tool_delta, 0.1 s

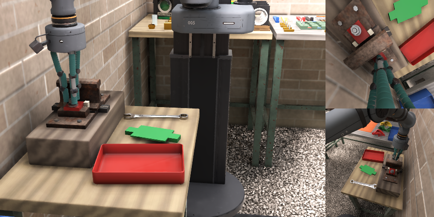R -254 377 1033, 0 100 1, 100 0 -1, 18. Base. Camera 521, 0 37 93, 100 1 0

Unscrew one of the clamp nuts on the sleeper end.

R500500499500500443493
